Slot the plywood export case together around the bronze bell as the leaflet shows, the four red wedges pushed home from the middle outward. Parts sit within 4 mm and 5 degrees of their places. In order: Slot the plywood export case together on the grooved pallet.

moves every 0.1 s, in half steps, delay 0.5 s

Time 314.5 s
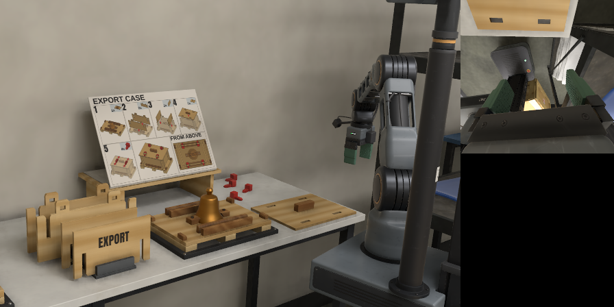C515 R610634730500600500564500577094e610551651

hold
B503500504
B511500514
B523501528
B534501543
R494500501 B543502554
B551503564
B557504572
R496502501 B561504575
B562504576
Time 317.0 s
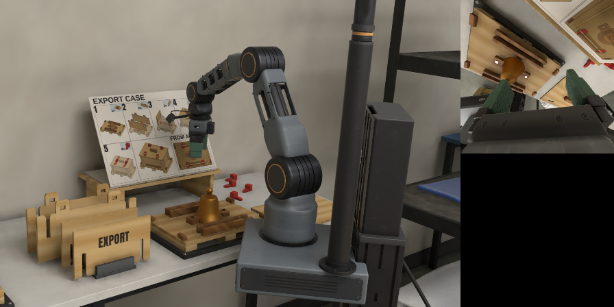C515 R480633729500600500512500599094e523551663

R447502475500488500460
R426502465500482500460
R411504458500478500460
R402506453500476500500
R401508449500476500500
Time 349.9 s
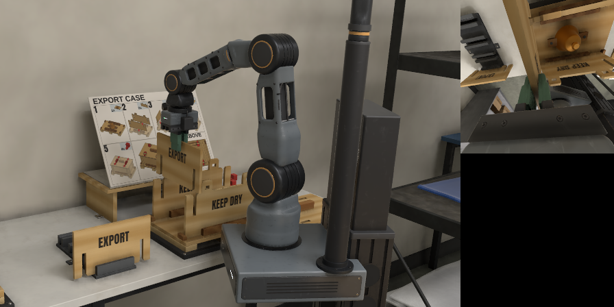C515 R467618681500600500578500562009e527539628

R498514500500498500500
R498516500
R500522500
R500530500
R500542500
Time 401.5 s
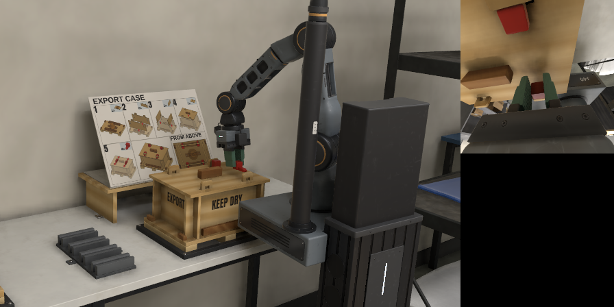C515 R509638708511599487578500562023e559533681

R502504498
R505508493
R510506488
R512504486
R513502483
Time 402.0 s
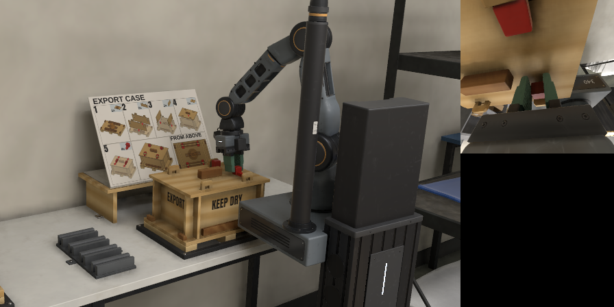C515 R509641708510599486578500562023e557533682

R511500484
R513500483498500498500
R514500485
R514500485
R512500486
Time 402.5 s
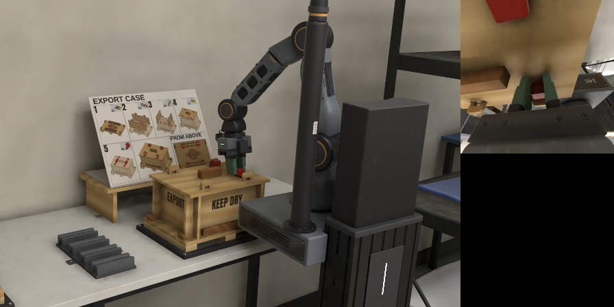C515 R511642705510599486578500562023e558533681

hold
R502500498
hold
hold
R500500500500500500515
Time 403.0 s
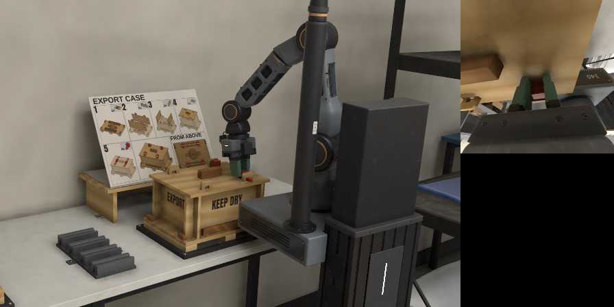C515 R514642701511598486578500562023e561533679

hold
hold
hold
hold
hold
hold
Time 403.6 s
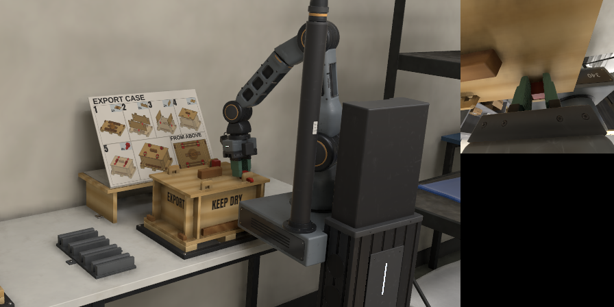C515 R515642700511598485578500562023e562532678

hold
R500484500
R501468504
R504450522502506502500
R506448544504514499506
R508472574506524499500
R510506598508532499500
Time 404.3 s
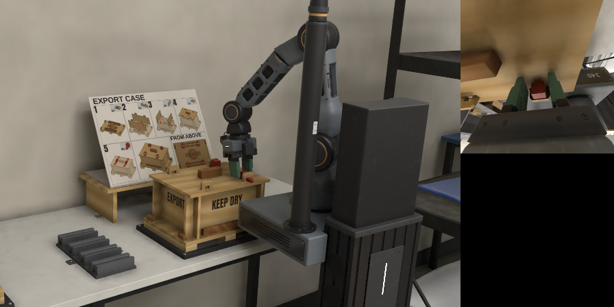C515 R515642700511598485578500562038e562532678

R512526610508536499500
R513530612508536499500
R513530612508536499500
R513530612508538499500
R513530612508538499500
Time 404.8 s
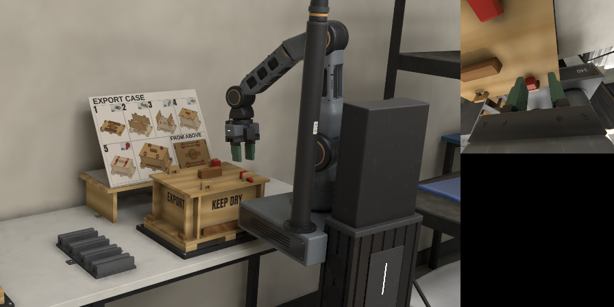C515 R516632711509599487585499552038e567532676

R513530612510536500500
R513530612508536500500
R513530612508536500500
R513530612508536500500
R513530612508536500500
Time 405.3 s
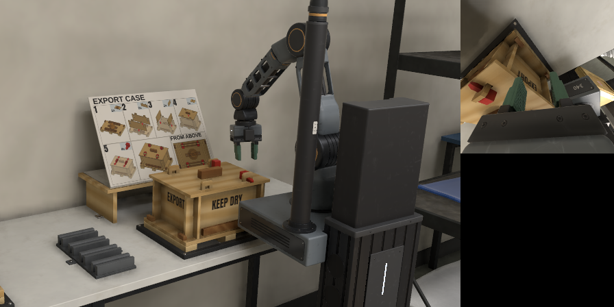C515 R520640740507599490598495521044e556535691

R513530612507536503500
R513530612507536503500
R512532610507538503500
R510538608507536503500
R510556598507532503500
